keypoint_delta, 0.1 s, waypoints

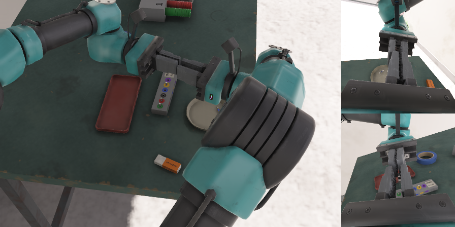R 14 649 639, -89 -2 45, 45 1 89, 13. L -10 643 651, 89 -2 -45, -45 0 -89, 4. Camera 804, -2 78 62, 100 3 0

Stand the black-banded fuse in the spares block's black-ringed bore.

R500501500499500496503500504 L500500500502500505498500497
